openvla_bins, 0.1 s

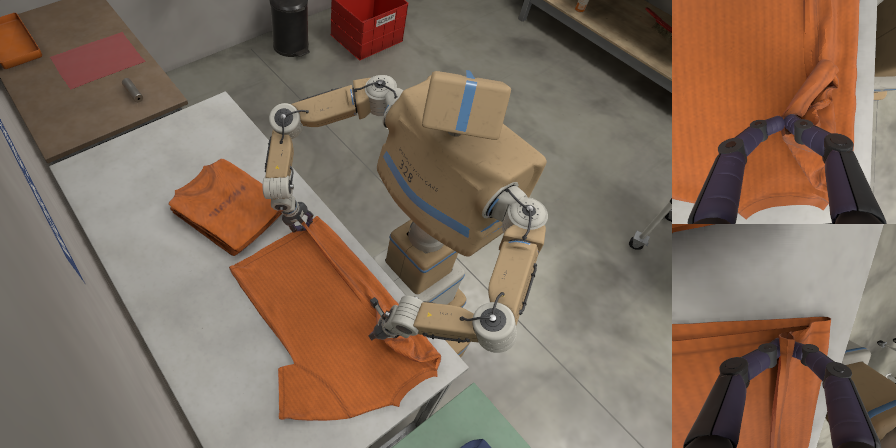R -108 8 1863, 25 38 89, 76 -65 6, 0, tips 0 -5 148, 0 7 144. L 128 312 1576, -15 28 95, 80 -53 28, 0, tips 0 8 147, 0 -6 145. Base. Camera 1558, 3 -58 -82

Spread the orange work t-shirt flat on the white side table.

128 128 128 128 128 128 1 128 128 128 128 128 128 123 133 130 129 131 126 0 128 128 128 128 128 128 128 128 128
